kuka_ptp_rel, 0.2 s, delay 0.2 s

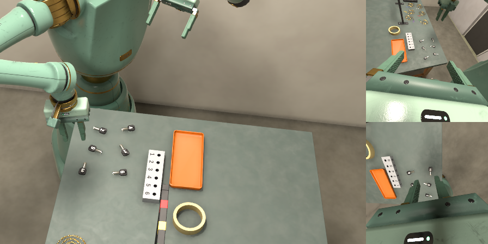R joints -55 87 73 121 -124 111 39, 381 -439 189, 17 3 -99, -71 -69 -14, 38. L joints 75 28 -45 141 102 -93 -126, 339 -21 313, 22 -80 -56, -97 -25 -3, 110. Torso joints 315. Camera 1117 -1028 1346, -36 55 -75, 76 64 11

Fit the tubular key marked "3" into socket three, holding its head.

R: PTP_REL {A1 6.12, A2 4.73, A3 -15.40, A4 -6.39, A5 8.69, A6 -7.01, A7 2.81}
L: PTP_REL {A1 -1.01, A2 0.23, A3 -0.14, A4 0.01, A5 -0.62, A6 0.33, A7 -0.77}
SET_torso({t1 3.6})
